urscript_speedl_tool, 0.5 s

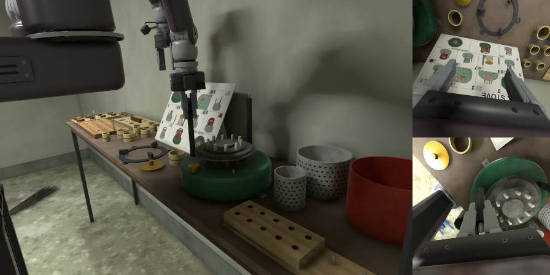R -58 151 769, 0 100 0, 97 0 24, 15. L -147 14 1045, 1 100 0, -60 0 80, 94. Base. Camera 352, -2 28 96, 100 6 0

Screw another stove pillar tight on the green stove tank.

speedl(in_tool([0.000, 0.001, 0.000, 0.00, 0.00, 0.01]), a=5) # right
rq_move(173) # right
speedl(in_tool([0.000, 0.000, 0.000, 0.00, 0.00, 0.00]), a=5) # left
rq_move(0) # left
set_base([0.000, 0.000, 0.000])
